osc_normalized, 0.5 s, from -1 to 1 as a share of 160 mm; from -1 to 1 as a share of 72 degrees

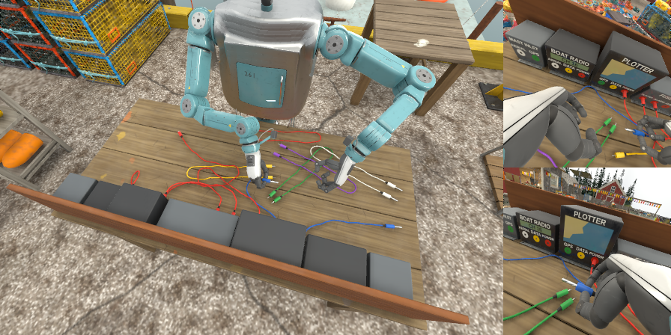R 482 114 908, 1 45 -89, 100 -3 0, 2, tips 18 34 106, 19 57 108, 7 45 63. L 453 280 981, -1 -83 -56, -74 -37 56, 14, tips 17 -26 106, 17 -68 108, 7 -43 74. Base. Camera 869 189 1672, -49 -16 -86, -27 96 -3

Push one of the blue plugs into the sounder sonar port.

[0.049, -0.480, 0.020, 0.009, 0.084, -0.226, 1.00, 0.000, 0.000, 0.000, 0.000, 0.000, 0.000, 0.000, 0.000, 0.000, 0.000, 0.000, 0.000, 0.000, 0.000, 0.000, 0.70, 0.000, 0.000, 0.000, 0.000, 0.000, 0.000, 0.000, 0.000, 0.000, 0.000, -0.002, 0.000]
